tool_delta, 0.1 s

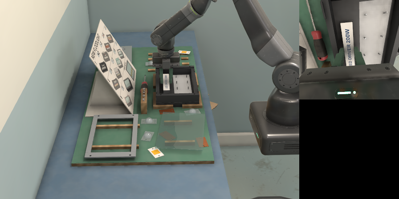R 45 865 1717, 0 100 4, 100 0 -1, 26. Base. Camera 932, -1 49 87, 100 3 0

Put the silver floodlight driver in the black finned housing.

R501500502499497500494 B500500500
